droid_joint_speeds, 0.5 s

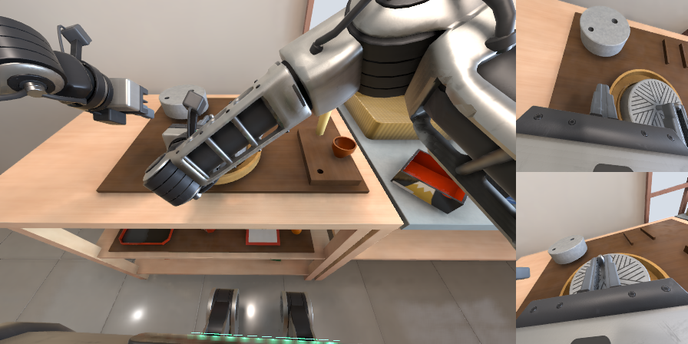R joints 110 -18 -117 98 -145 96 128, 472 126 116, 98 1 -18, 0 -100 -2, 12. L joints 128 72 -120 127 -115 62 61, 479 277 130, 70 -3 -71, -3 -100 2, 0. Torso joints 270. Base. Camera 118 3 341, 66 3 -75, 4 -100 0

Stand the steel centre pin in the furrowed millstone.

[-0.12, -0.08, -0.15, -0.07, -0.05, -0.02, 0.11, 1.00, -0.01, 0.00, 0.00, -0.01, 0.00, -0.01, 0.00, 1.00, 0.000, 0.000, 0.000, 0.000]
